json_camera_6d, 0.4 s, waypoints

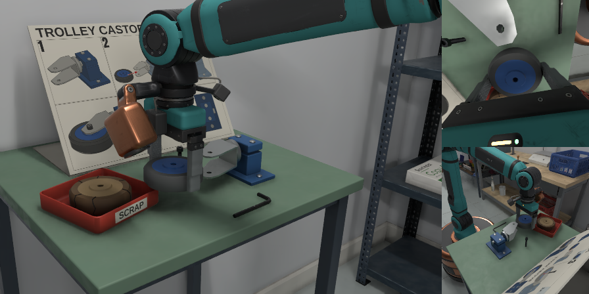R -80 43 789, -4 94 34, 65 28 -70, 100. Camera 1216, 4 -94 -34
{"arm": {"position": [-0.080, 0.043, 0.789], "rotation": [0.758, -0.194, 0.623, 0.651, 0.281, -0.705], "gripper": 0.100}}

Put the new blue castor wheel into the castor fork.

{"arm": {"position": [-0.062, 0.039, 0.803], "rotation": [0.758, -0.194, 0.623, 0.651, 0.281, -0.705], "gripper": 0.090}}
